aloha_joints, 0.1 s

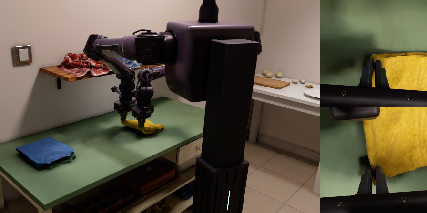R joints 67 -2 -98 72 -74 -37 143, 460 73 849, 30 -6 -95, 31 -94 15, 6. L joints 85 23 -121 78 -44 -14 -15, 590 121 848, 34 -4 -94, 31 -94 15, 5. Torso joints 811. Base. Camera -940 717 1492, 83 -44 -33, -46 -89 4
[1.476, 0.402, -2.107, 1.353, -0.760, -0.236, -0.264, 0.04, 1.173, -0.042, -1.718, 1.262, -1.286, -0.650, 2.501, 0.05, 0.811, 0.000, 0.000, 0.000]

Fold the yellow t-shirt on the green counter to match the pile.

[1.513, 0.403, -2.108, 1.409, -0.797, -0.257, -0.223, 0.04, 1.186, -0.001, -1.698, 1.353, -1.320, -0.666, 2.547, 0.04, 0.808, 0.000, 0.000, 0.000]
